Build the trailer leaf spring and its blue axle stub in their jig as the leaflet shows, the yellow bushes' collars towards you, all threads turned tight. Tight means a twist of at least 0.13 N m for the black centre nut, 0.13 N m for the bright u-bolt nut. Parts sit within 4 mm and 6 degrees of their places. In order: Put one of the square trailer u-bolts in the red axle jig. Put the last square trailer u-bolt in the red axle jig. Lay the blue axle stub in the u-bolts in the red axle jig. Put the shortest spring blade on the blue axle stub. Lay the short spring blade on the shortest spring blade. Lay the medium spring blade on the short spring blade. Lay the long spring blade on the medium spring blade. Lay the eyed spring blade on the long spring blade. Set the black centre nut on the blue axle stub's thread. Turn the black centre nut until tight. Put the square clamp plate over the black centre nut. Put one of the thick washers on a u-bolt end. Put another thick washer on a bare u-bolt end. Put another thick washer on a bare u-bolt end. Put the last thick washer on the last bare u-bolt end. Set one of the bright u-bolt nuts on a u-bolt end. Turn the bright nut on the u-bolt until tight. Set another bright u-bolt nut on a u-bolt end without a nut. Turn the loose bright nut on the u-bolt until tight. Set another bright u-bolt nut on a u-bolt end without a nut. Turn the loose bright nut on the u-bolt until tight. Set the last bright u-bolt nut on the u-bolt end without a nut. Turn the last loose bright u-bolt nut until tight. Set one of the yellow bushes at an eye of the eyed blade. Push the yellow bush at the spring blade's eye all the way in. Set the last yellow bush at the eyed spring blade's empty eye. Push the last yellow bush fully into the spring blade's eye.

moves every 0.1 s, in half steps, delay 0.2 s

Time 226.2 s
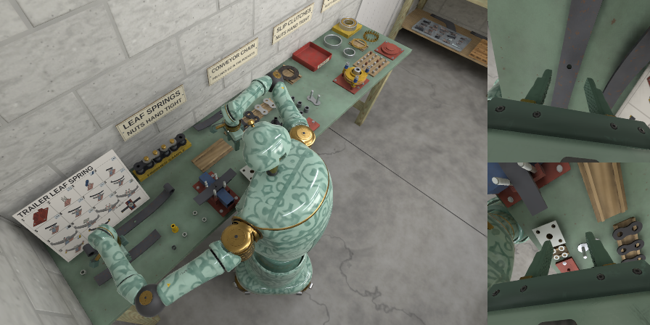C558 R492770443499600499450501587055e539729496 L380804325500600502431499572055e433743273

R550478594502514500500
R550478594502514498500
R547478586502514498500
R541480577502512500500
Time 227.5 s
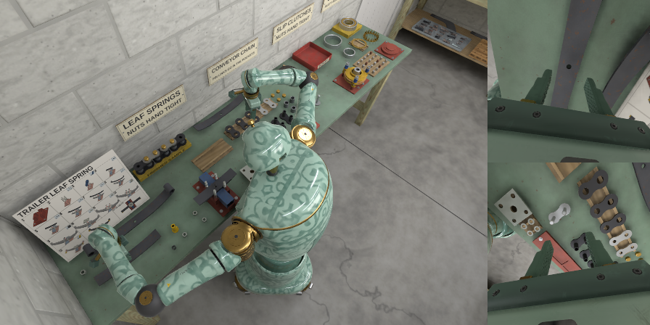C558 R508761475498600499464500593055e573731497 L380803325500600502431499572055e433743273

L500540502500502500500
L500558502
L500562502
R502498500 L502550500
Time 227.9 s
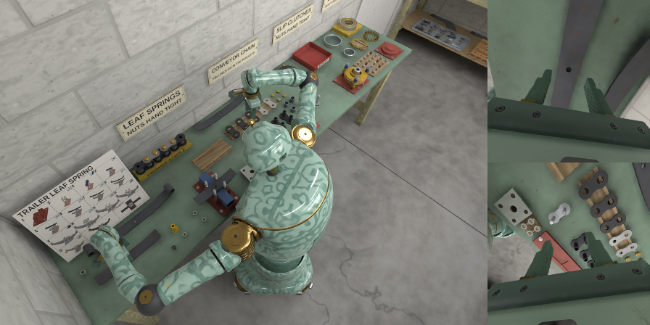C558 R508762475498600499464500593055e573731497 L380811326500600501431499573055e432746274

L502530500
L500512500
hold
hold
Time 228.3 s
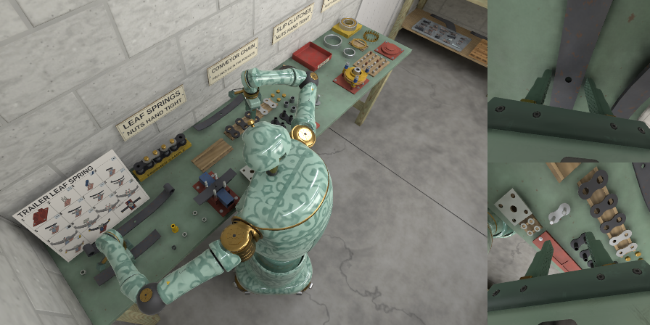C558 R508761475498600499464500593055e573731497 L380819326500600502431499573055e432748275

L502498500500500500460
L502498500500500500460
L500498500500500500460
L500498500500500500490
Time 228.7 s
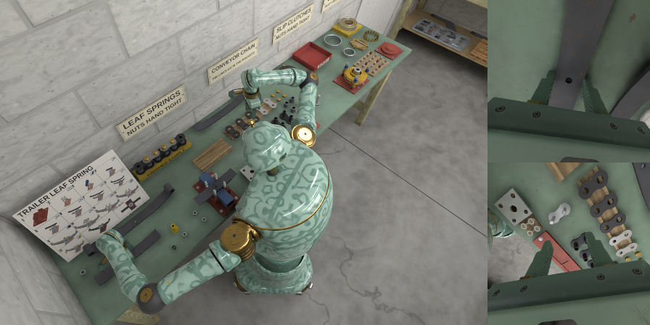C558 R508761475498600499464500593055e573731497 L380819326500600502431499572045e432748275

L500498500500500500490
L500498500500500500490
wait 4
L507480503
L512456510
L520422516
L527396523
L537388529
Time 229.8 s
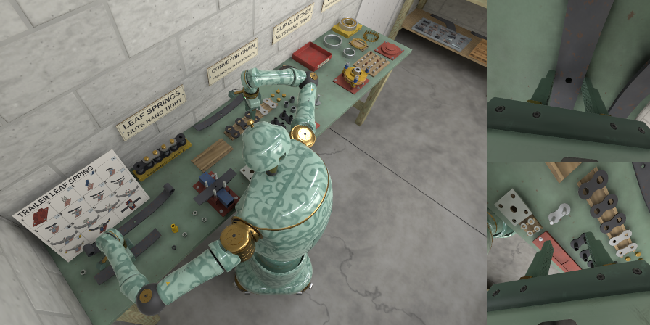C558 R508761475499600499464500593055e573731497 L381813327500600501431499573045e432746273

L545394538
L557410547
L567424557500498500500
L577444565
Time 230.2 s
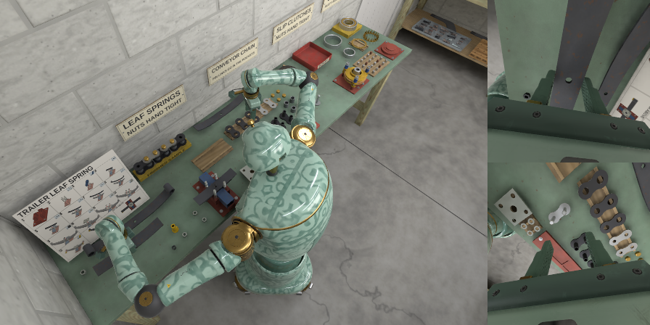C558 R508761475499600499464500593055e573731497 L389792333499600501431499573045e433739273

L584462570
L589480573
L591490575
L591496575
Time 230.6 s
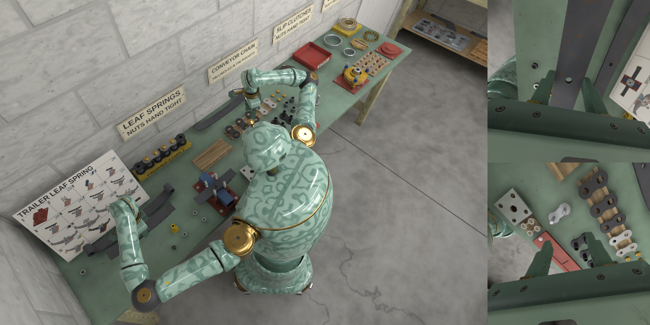C558 R508761475499600499464500593055e573731497 L405783346499600501430499572045e429737278

L591496575500500498500
L591496575
L591496575
L591496575
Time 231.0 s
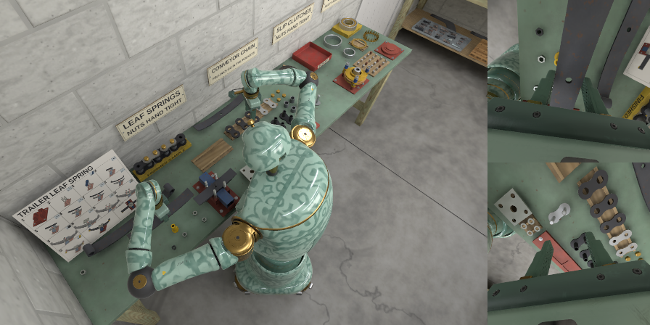C558 R508761475499600499464500593055e573731497 L424783362499600500430499571045e424738291

L589496575502500500500
L589496575
L591498575
L591498575
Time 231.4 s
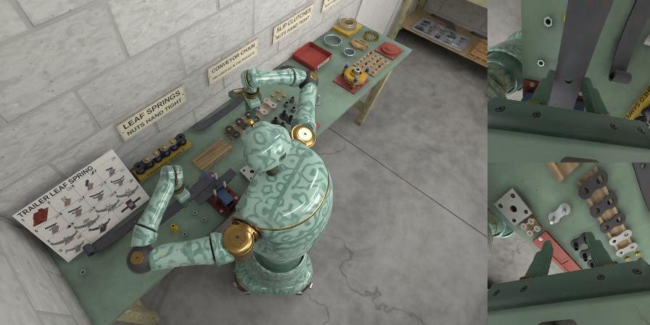C558 R508761475499600499464500593055e573731497 L442783377500600501429499571045e420740310

L591498575
L584500570500500500500
L576506562
L554514544
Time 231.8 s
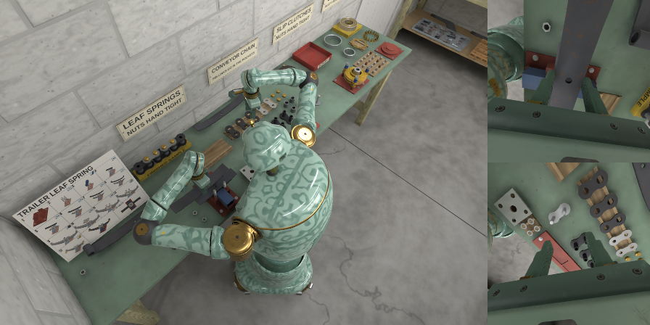C558 R508761475499600499464500593055e573731497 L460783392500600501429500571045e422741334

L532516524
L514508509
hold
hold
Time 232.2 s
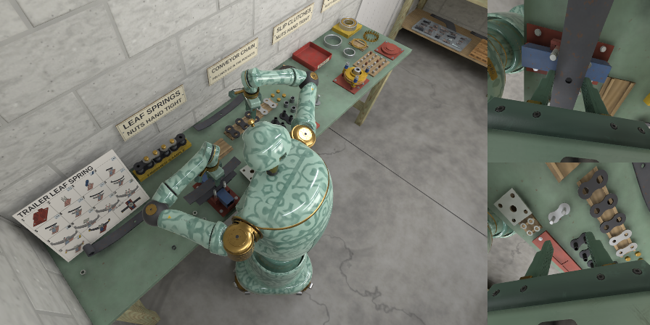C558 R508761475498600499464500593055e573731497 L470786400500600500429500571045e424743343

L502496500
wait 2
L502498500
L502502500500500498500e500514500
L502504498e500518498
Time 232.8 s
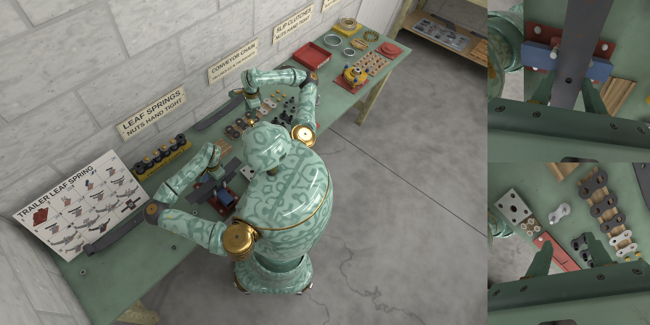C558 R508761475498600499464500593055e573731497 L470787400500600501429500571045e425744344

L502506498e499512496
L502506498e499506496
L502506500e500506498
L502506500e500504498
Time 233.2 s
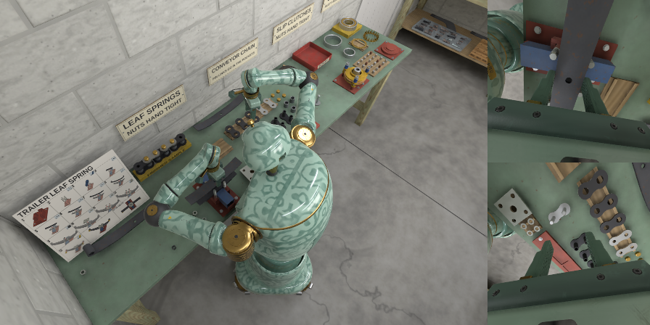C558 R508761475498600499464500593055e573731497 L470789400501600500429501571045e425747343

L502506500e500504498
L502506498e500506498
L502508500e500506498
L500508500e500504498
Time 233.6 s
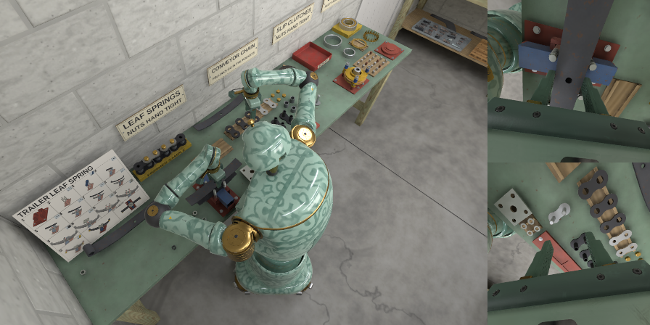C558 R508761475498600499464500593055e573731497 L470791400501600500429501571045e425748343

L500506500e500504498
L502504498e500506498
L502506500e500506498
L502508500e500504498
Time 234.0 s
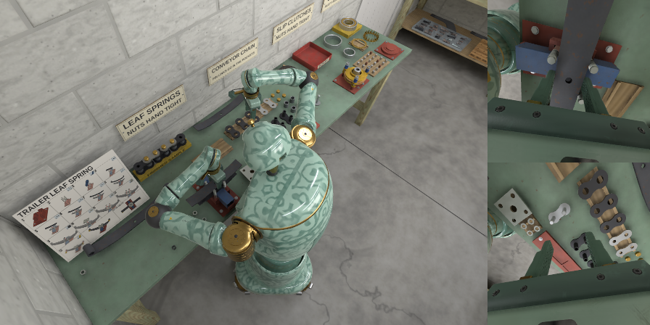C558 R508761475498600499464500593055e573731497 L470793400501600500429501571045e425750343

L500508500e500504498
L500506498e499506496
L500506500e500506498
L502506500e500504498
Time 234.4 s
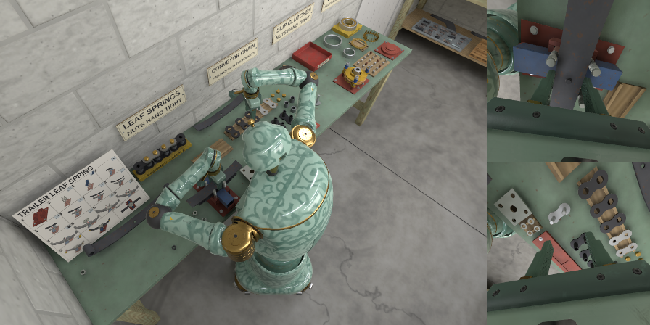C558 R508761475498600499464500593055e573730497 L470796400501600500429501571045e425751342

L502506500e500504498
L502506500e500504498
L500506500e500506498
L500506500e500504498
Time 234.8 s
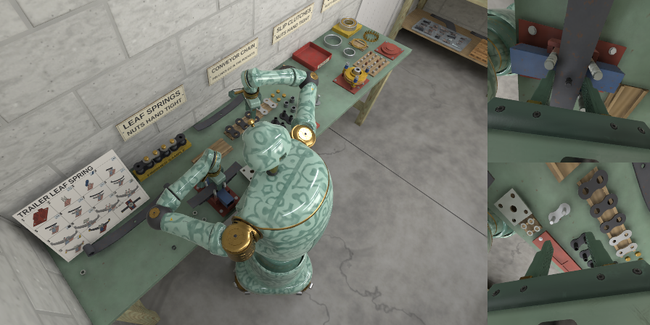C558 R508761475498600499464500593055e573730497 L470798401501600501429500571045e425753342

L500504500e500504498
L500504500500498500500e500504500
Le498502498
hold
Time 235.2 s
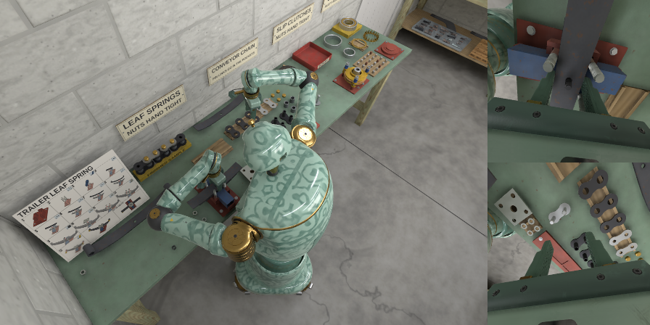C558 R508761475498600499464500593055e573730497 L470799401501600501429500571045e425753342

L500496500
hold
L500496500500500500500
hold
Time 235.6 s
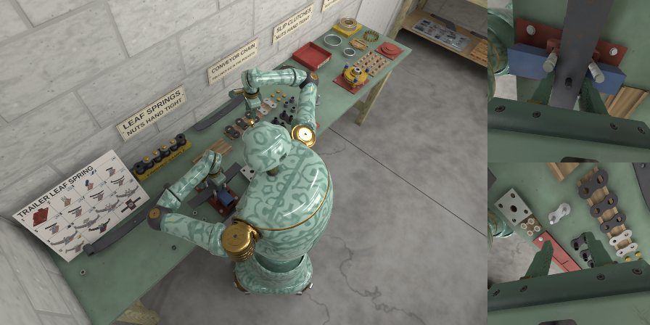C558 R508761475498600499464500593055e573731497 L470799401501600501429500570045e425753342

hold
hold
R492510512500500500535 L500498500500500500510
R481522525 L500494500
R466536544500494500500 L502478500
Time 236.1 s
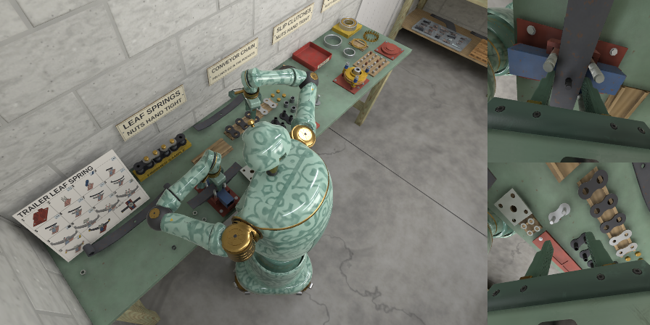C558 R508761475498600499464500593057e573731497 L470799401501600501429500570045e425753342

R453548559500486500500 L502460498
R447556568500482500500 L497430495
R445558571500480502500 L491410486
R447556570500480502500 L475416460e484452463
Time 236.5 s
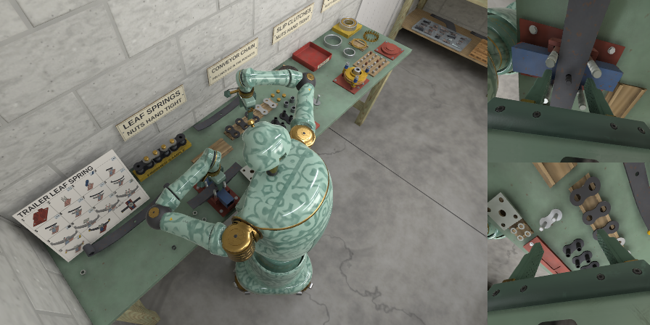C558 R500770485499600499458501591090e568735499 L470793400501600501429500570055e424747343

R447556568502480502500 L458438435e479468429
R445556569502482502500 L446460417500502498500
R443558569502482502500 L441470412
R445558571502480502500 L442474410
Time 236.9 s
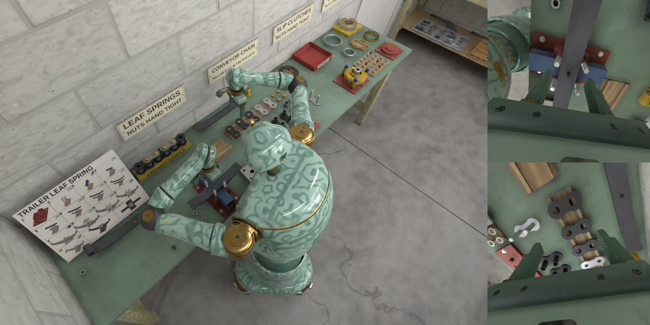C558 R488782500499600498446501584090e558741499 L464778391501600501429500571055e421739329

R447560568502480502500 L440474408
R455560559502482502500 L440474408
R463558547502486502500 L440474408
R474546534502490502500 L442474408
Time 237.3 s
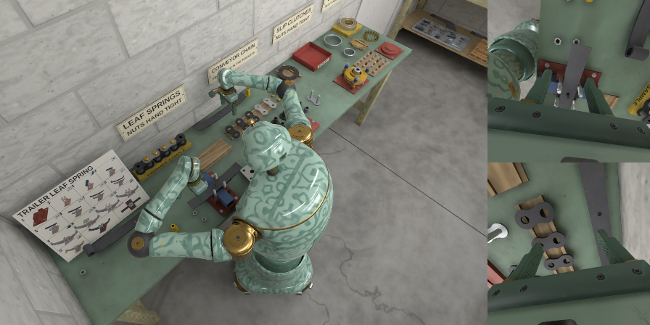C558 R477794514499600498435500576090e546748498 L451772373501600502430500571055e420735304

R486530519 L442474408498502502500
R493512508 L440474408
L440474408
L443476414
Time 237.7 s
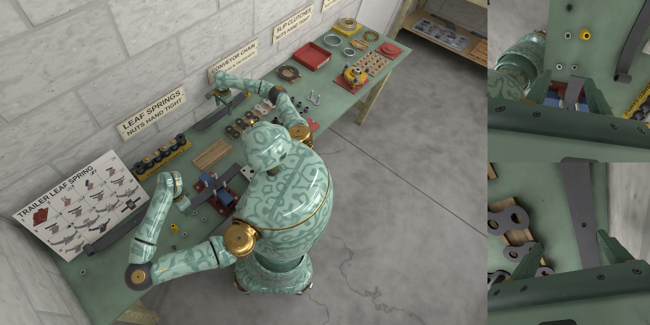C558 R472803520498600499431500572090e541752496 L439767354500600501430499572055e428731281

L449478425
L464484444
L478492464
L488496482
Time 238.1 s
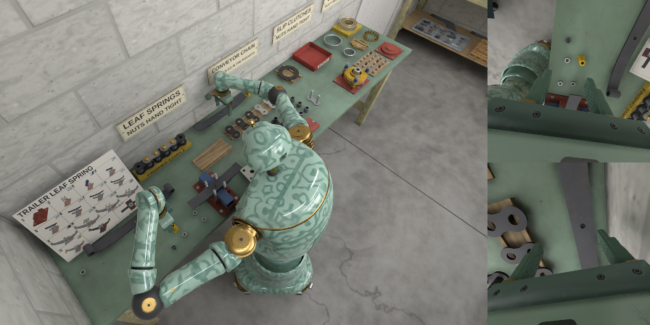C558 R472803520498600499431499572090e541752496 L428762338500600501430499572055e437730267

hold
L500500498
hold
hold
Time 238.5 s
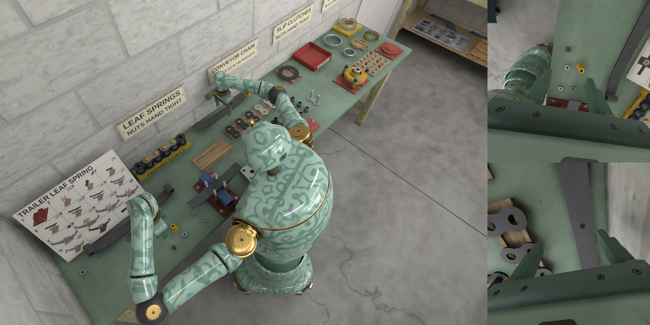C558 R472803520498600499431499572090e541752496 L425761334500600501430499572055e438730266

hold
R495518505
R490540510
R490558510500498500500
R493562508
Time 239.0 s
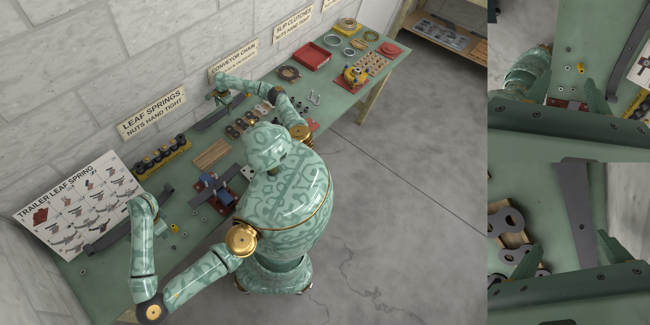C558 R470807522498600499431499572090e539754495 L425761334500600500430499572055e438730266

R496548503
R500530500
R500512500
hold
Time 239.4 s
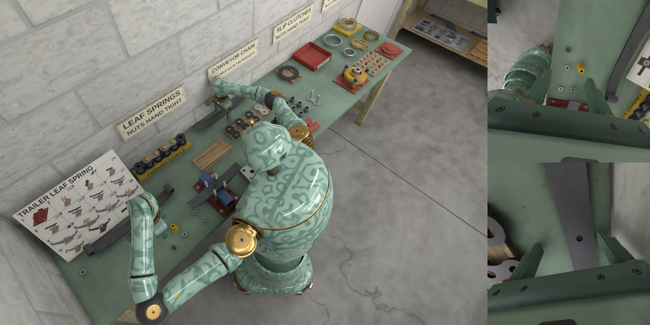C558 R469817523498600499430499572090e537758493 L425761334500600500430500572055e438730266

hold
R500498500500500500460
R502498500500500500460
R502500498500500500460
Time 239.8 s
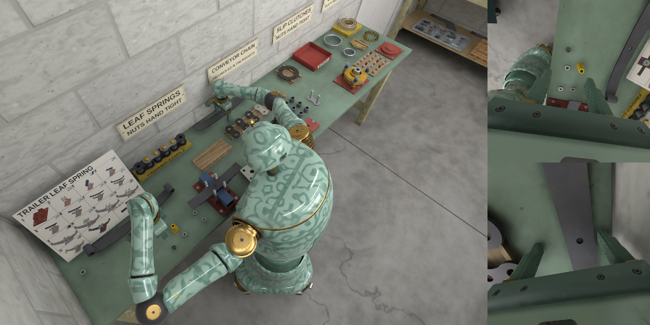C558 R469818523498600499430499572073e536759493 L425761334500600500430500572055e438730266

R502500500500500500460
R500498500500500500460
R500498500500500500490
R500498500500500500490
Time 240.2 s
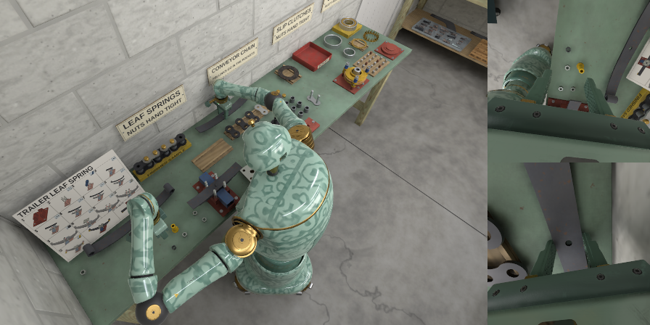C558 R469818523498600499430499572045e536759493 L425761334500600500430500572055e438730266

R500498500500500500490
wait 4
R508488490
R512470481
R511434473
R503398467
R500384461
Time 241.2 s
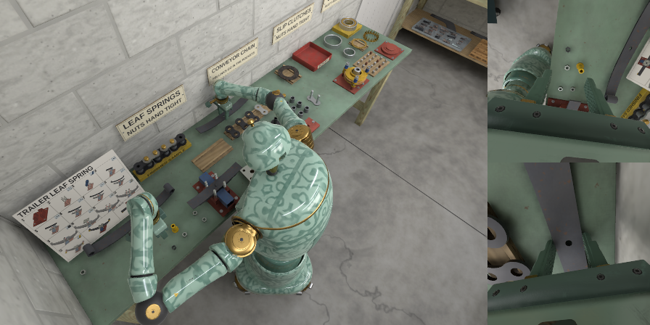C558 R471815521498600500431499572045e540757495 L425761335500600500430500572055e438730266

R497388456
R498400443
R497410427
R497432409
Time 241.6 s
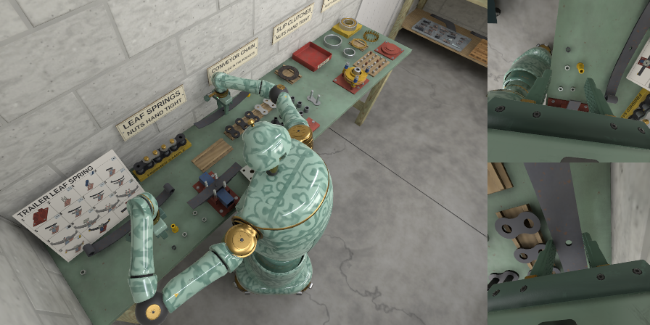C558 R471794512498600500431499572045e543747497 L425761334500600500430500572055e438730266

R497452396
R497474388
R496484386
R496492384
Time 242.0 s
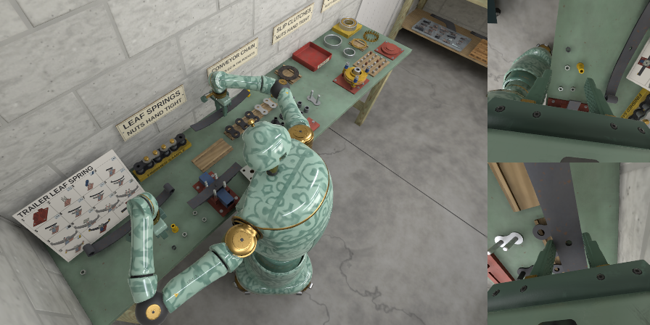C558 R471783493499600500431499572045e542742497 L425761334500600500430500572055e438730266

R496492384498498500500
R496492384
R496492386
R496494384
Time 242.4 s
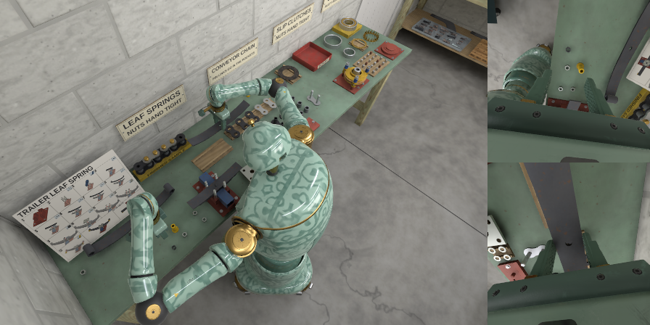C558 R471783470499600499431500572045e536739496 L425761334500600500430500572055e438730266

R496492384
R498492384
R498492386
R496494386
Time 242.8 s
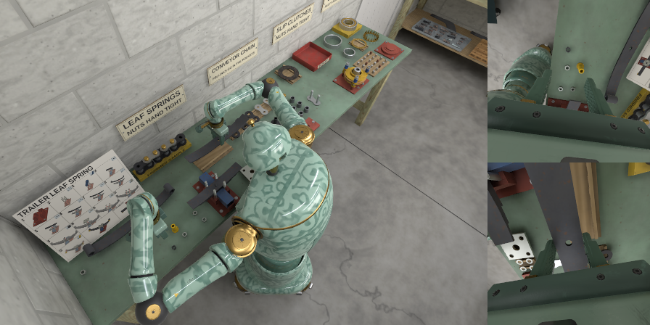C558 R470782446500600499431500572045e524736491 L425761334500600500430500572055e438730266

R496492386
R496492384
R496494386
R498500394e431496435
